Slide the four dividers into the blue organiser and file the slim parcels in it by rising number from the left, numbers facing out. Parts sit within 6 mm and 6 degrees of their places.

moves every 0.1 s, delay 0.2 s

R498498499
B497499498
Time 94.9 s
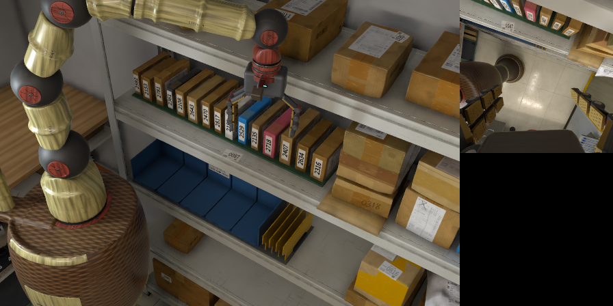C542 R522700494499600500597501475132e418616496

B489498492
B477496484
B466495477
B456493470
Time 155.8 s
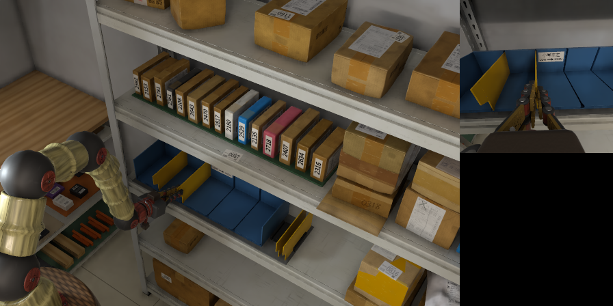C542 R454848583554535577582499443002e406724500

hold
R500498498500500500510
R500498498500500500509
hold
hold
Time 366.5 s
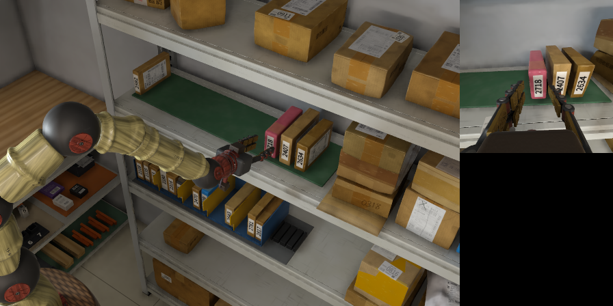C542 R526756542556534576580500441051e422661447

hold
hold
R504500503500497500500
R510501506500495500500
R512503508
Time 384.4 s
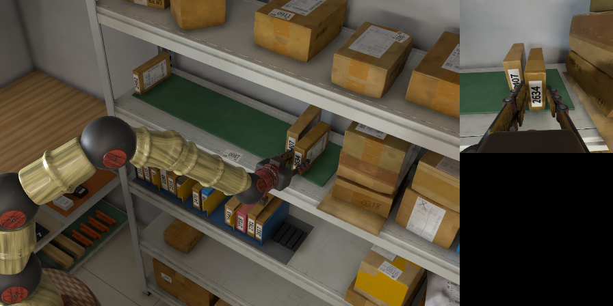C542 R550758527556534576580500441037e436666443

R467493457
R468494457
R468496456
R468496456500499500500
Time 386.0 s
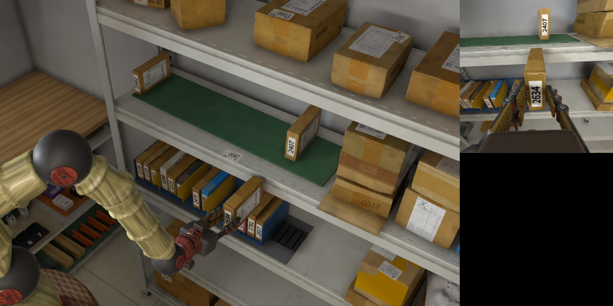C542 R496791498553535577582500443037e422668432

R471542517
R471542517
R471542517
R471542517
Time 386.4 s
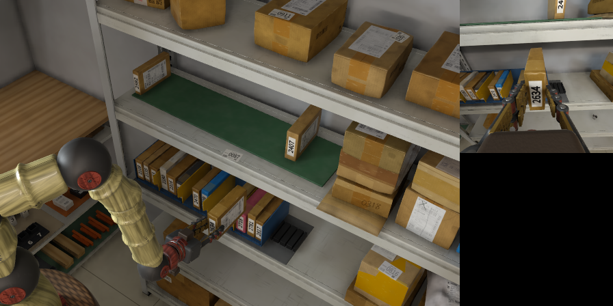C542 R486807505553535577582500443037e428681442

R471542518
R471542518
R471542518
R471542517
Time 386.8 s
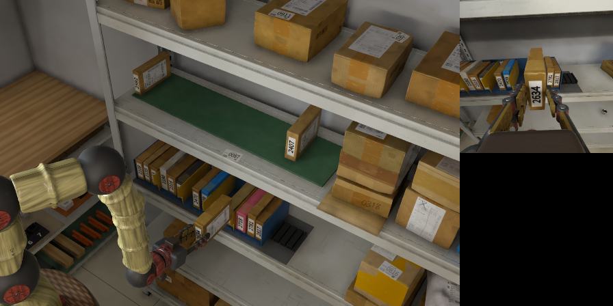C542 R474826513553535577582500443037e430698455

R472541518
R479536521
R488528525
R500515525e500518523
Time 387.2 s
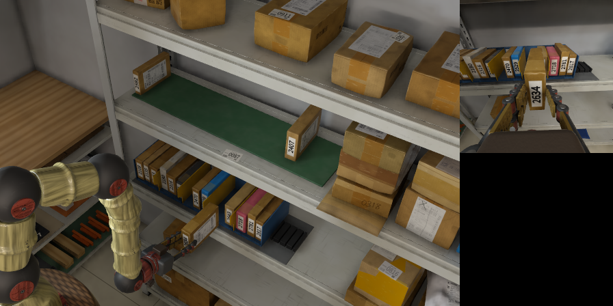C542 R463845523554535577582500443037e427715468

R508504521
R508498512
hold
R500497498
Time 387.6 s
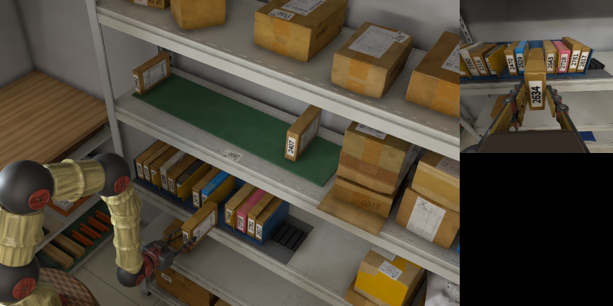C542 R466849530553535577582500443037e427719475

hold
hold
hold
hold
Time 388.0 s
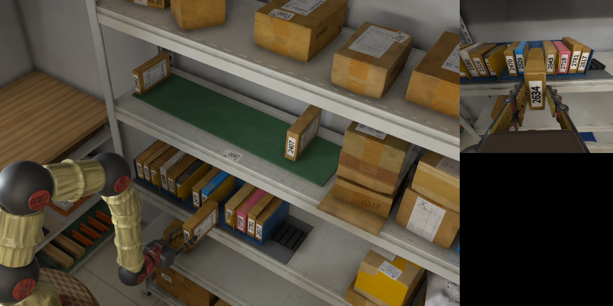C542 R466848530553535577582500443037e427719474

R500498497501500499500
hold
R500498498
hold
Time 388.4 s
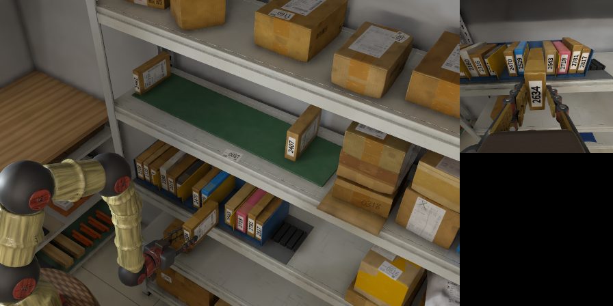C542 R466848530553535577582500443037e427720474

hold
R506499506500498500500
R512499513500497500500
R517500519
R519500522
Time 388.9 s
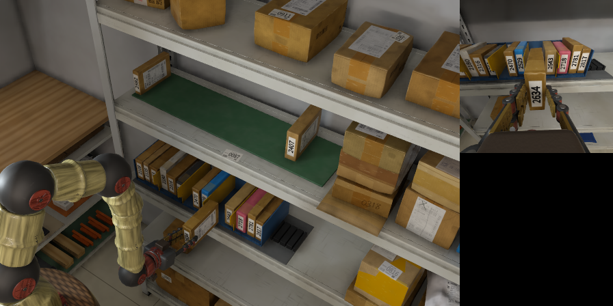C542 R467848532552535578583500445037e429720474

R520501524
R521500525
R521501524
R522500524
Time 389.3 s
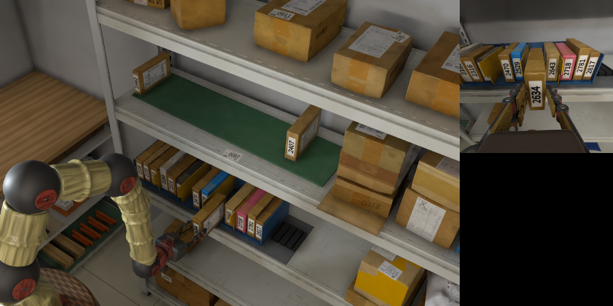C542 R476850542551535578584500445037e431722477

R522501524
R521502523
R518502520
R513501515500500500510
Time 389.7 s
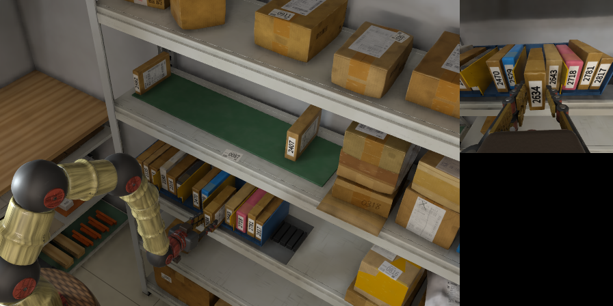C542 R485851553551535579584500445037e433726480

R506500508500500500506
hold
hold
hold
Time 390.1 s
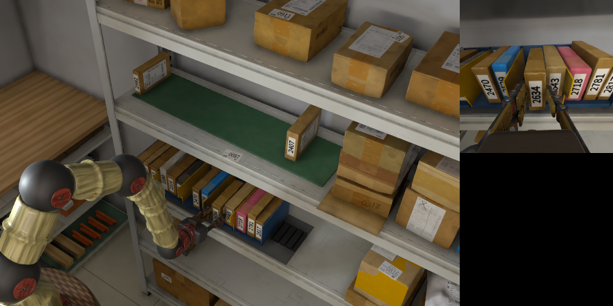C542 R490852558551534579584500445037e434728482

hold
R499498498
R494498491
R490498483
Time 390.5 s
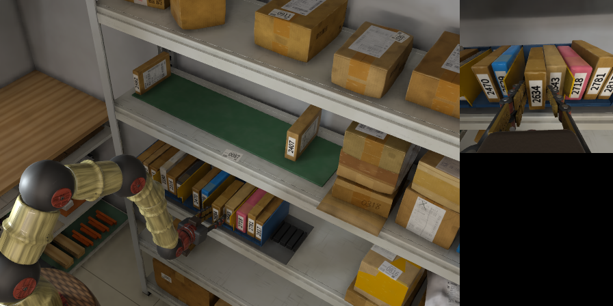C542 R490853558551535578584500445043e434728482

R490498481500501500500
R493498483500503500500
R497499490
R499499496
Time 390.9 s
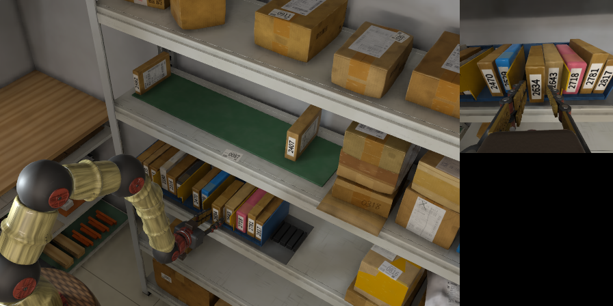C542 R486852552552535578583500445043e433726480

hold
R500498499500500500460
R499498499500500500460
R499498499500500500460
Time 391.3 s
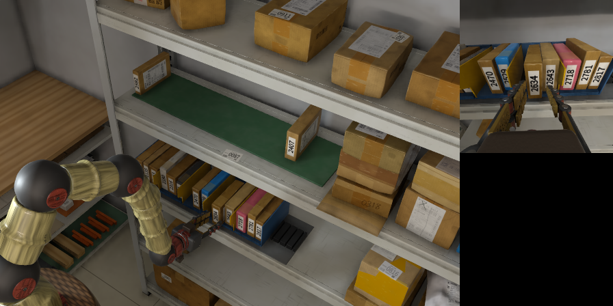C542 R486852551553535577582500443043e433726480

hold
R500498499501500500460
R500498499501500500465
R500499499500500500500
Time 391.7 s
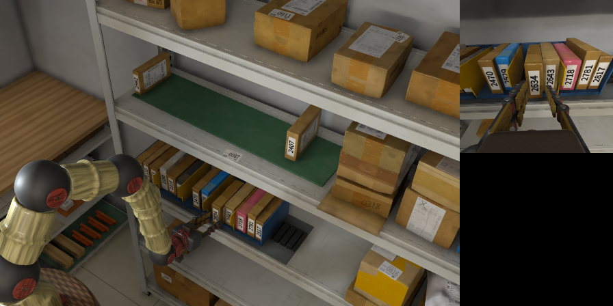C542 R486852551553535577582500443031e433726480

hold
hold
hold
hold
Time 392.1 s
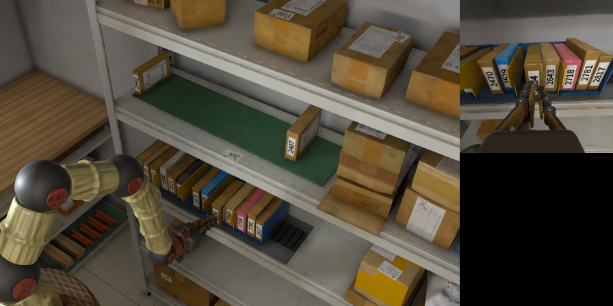C542 R486852551553535577582500443000e433726480

hold
hold
hold
R499497498
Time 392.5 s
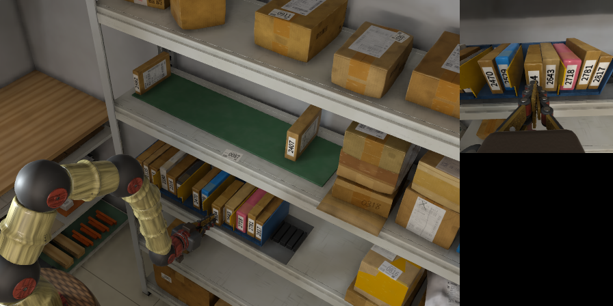C542 R486852551553535577582500443000e433726480

hold
hold
hold
R503499504
R507500510
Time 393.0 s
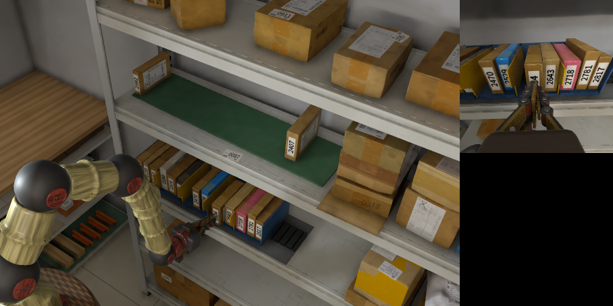C542 R486852551553535577582500443000e433726480

R510500515
R511499516
R510498513
R506498509
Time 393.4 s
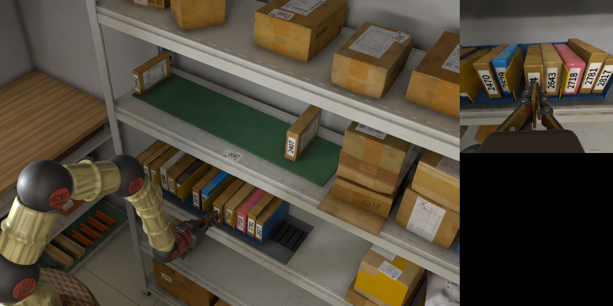C542 R490853557553535577582500443000e434728482

R503497504
R499497499
R493495488
R487492478500500500540
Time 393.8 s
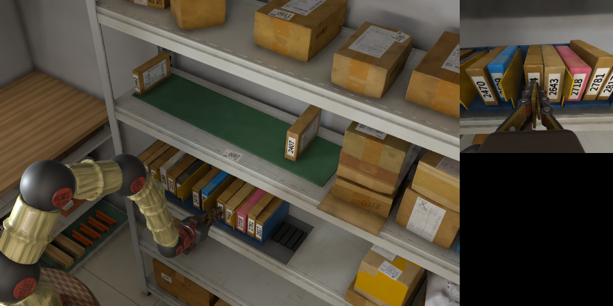C542 R491853559553535577582500443000e434728482

R486483468500500500540
R489473465501500500540
R503461470501499500540
R517453478500499500540
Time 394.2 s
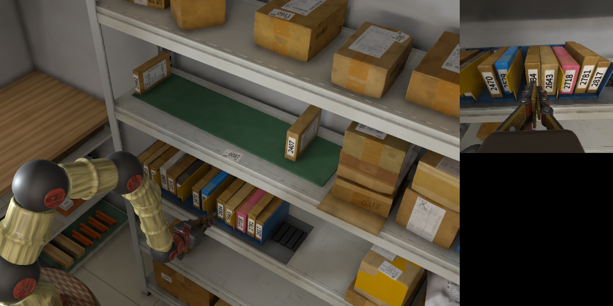C542 R486846548553535577582500443000e433720477

R526448483500499499540
R527449484501500499540
R526449484501500500533
R525448483
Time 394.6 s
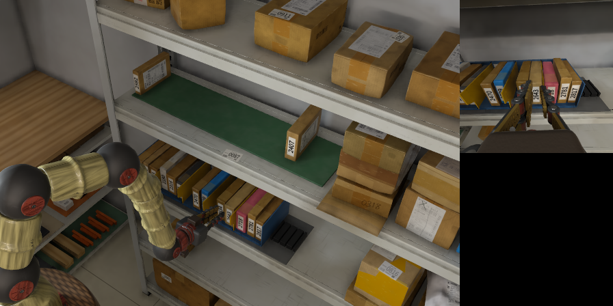C542 R494827539553535578583500444024e434702466

R525447483500499500500
R525448483
R526447484
R525448484
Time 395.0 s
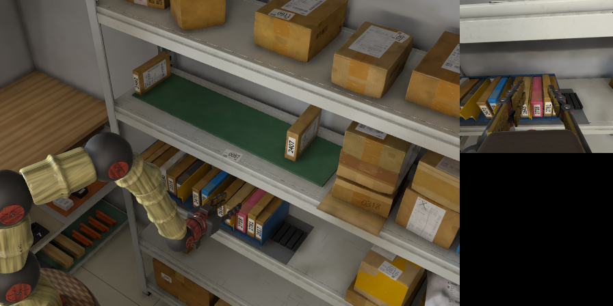C542 R504806532552535578583500445048e433686455

R525448484500499499500
R524448484
R525447483
R524448483501500500500
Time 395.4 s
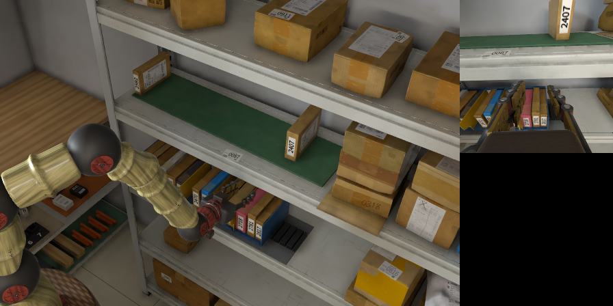C542 R515785526551535579584500446048e429672445

R524448484501499500500
R524450487
R529456500
R533466516
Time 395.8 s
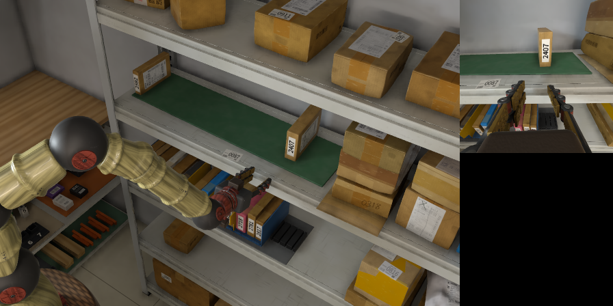C542 R526764519550534579584500446048e426662438

R532482533
R528494541
R521500537
R514499527
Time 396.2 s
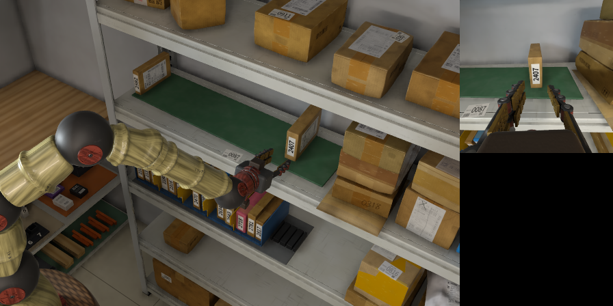C542 R541756533550535579585500447048e432663443

R505497512
hold
R497497499
hold
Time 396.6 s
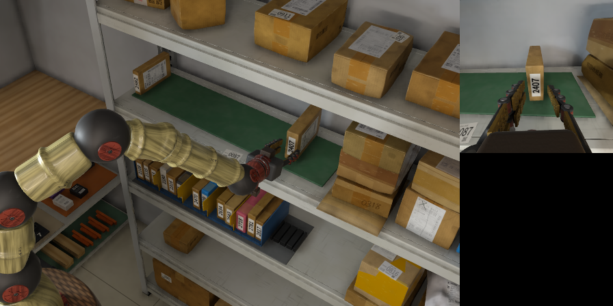C542 R544756537550534579584500446048e435665446

hold
hold
hold
R497498500
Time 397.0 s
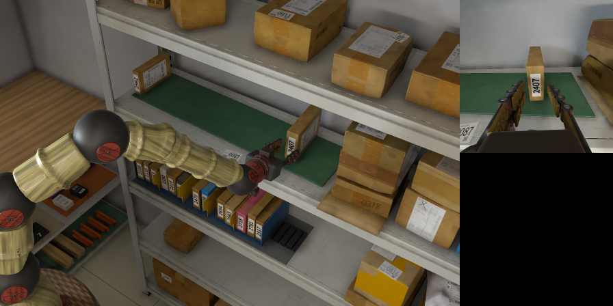C542 R544756538550534579584500446048e436666447

R497498500
hold
hold
R502501506
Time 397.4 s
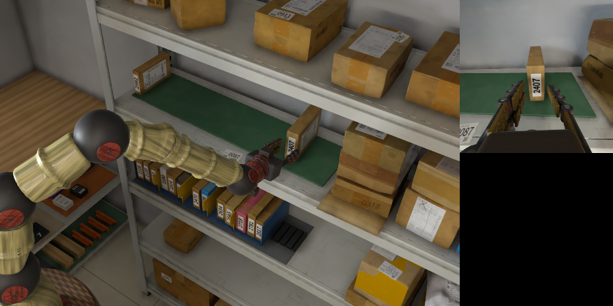C542 R544756538550534579584500446048e435666447

R506503512
R508505516
R508504516
R507503515
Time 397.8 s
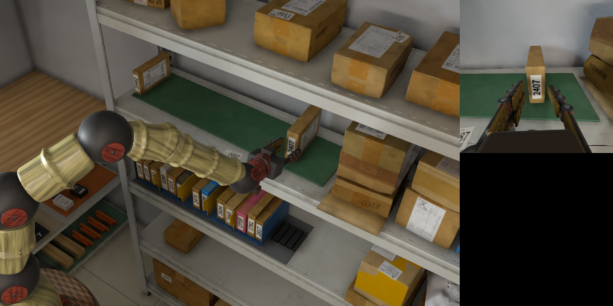C542 R547758542550534579584500446048e438669449

R506502512
R502501506
R499499502
hold
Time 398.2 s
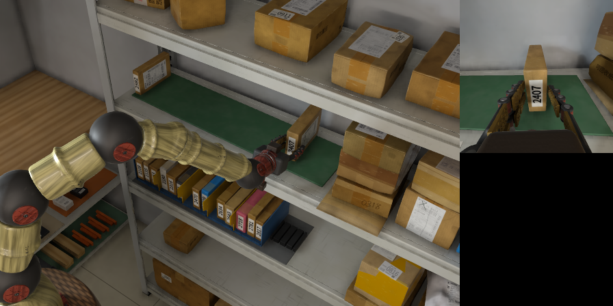C542 R550760548550534579584500446048e441672453

R498497499500500500460
R498498499500500500460
R499498500500500500460
hold
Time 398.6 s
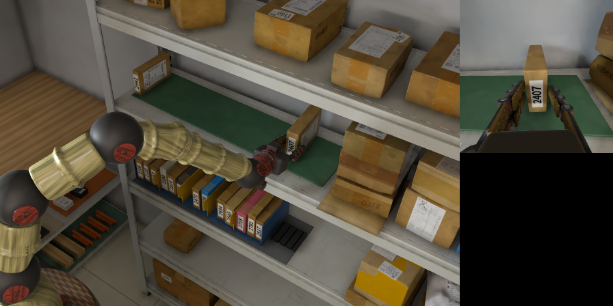C542 R550760547550534579584500446048e441672453

hold
hold
hold
R498498499500500500460
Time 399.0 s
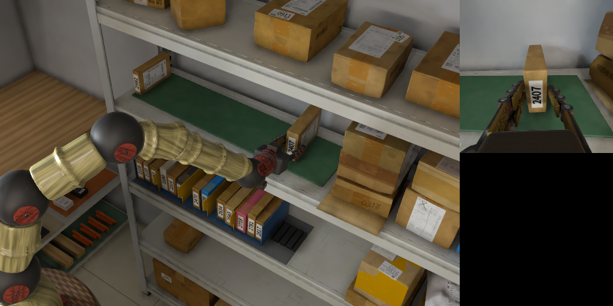C542 R550760548550534579584500446043e441672453

R498498499500500500460
hold
hold
hold
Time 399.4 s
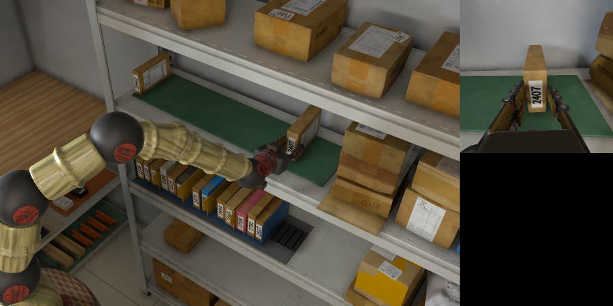C542 R550760548550534579584501446039e441672453

R497498498
R492495490
R485492479
R477490466
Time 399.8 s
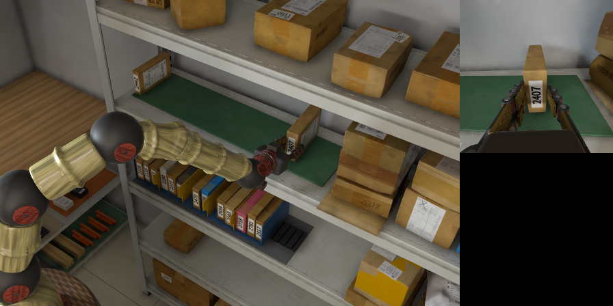C542 R549760546550535579584501446039e440671452

R472490458
R470492454
R470494454
R470495454
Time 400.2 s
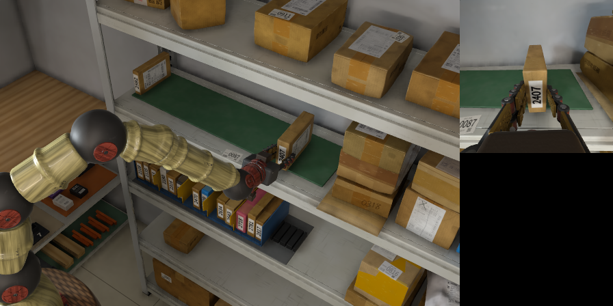C542 R539757530551535579584500446039e432663443

R470495454
R469495453
R468495453500501499500
R467497454
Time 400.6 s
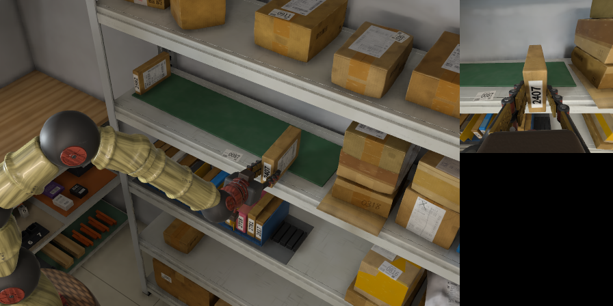C542 R526756510551535579584501446039e422656432

R466499457500502500500
R463508467
R460520481500501500500
R462531500
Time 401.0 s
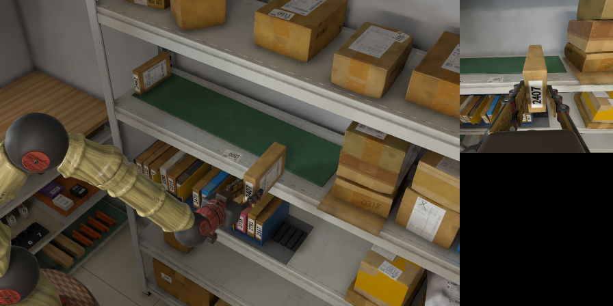C542 R512757492553535578583500444039e410651425

R465536515
R466538522
R465538522500500500500
R464537520
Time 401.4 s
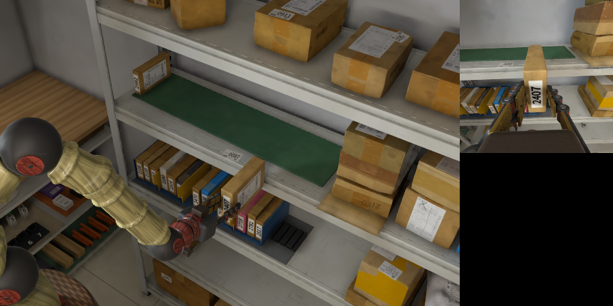C542 R497772496553535577582500443039e411657428

R464537520
R465537521
R466538521
R466539521
